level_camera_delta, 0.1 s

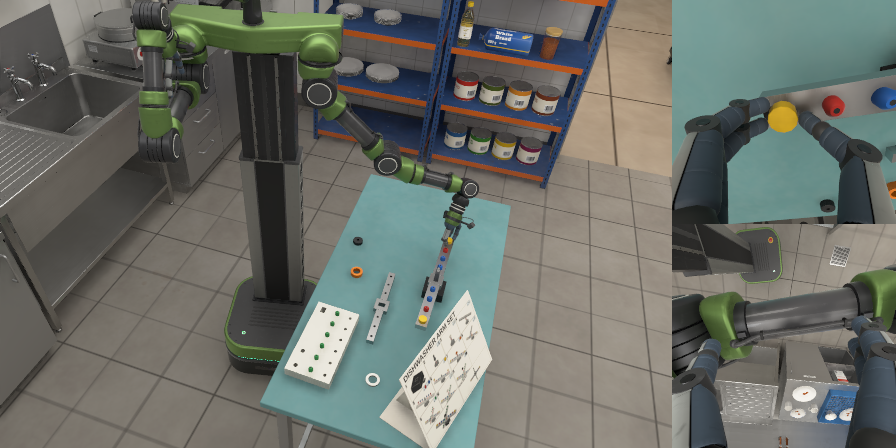R -467 792 1486, 0 100 0, -9 0 -100, 126, tips 0 -75 146, 12 74 147, -12 74 147. L 501 1500 1555, 1 100 1, -60 2 -80, 29, tips 0 23 145, 12 -23 146, -12 -23 146. Base. Camera 2451, 2 68 74, 100 -3 0

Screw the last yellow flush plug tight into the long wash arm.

R500500500 L500499500499430500503t500501500i500498500m500499500 B500500500
